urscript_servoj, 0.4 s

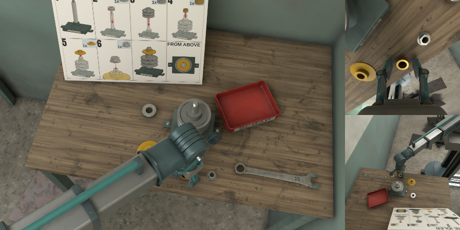R joints -45 82 119 119 0 -82 -5, 537 491 19, 0 0 -100, 77 -64 0, 50. Torso joints 654. Base. Camera 548 203 1008, -7 42 -91, 99 17 0
servoj([-0.7914, 1.4305, 0.119, 0.119, -0.0049, -1.4309, -0.0809])
rq_move(122)
set_torso([0.654])
set_base([0.000, 0.000, 0.0000])

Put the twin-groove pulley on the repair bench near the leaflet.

servoj([-0.7938, 1.4647, 0.118, 0.118, -0.0049, -1.4650, -0.0786])
rq_move(101)
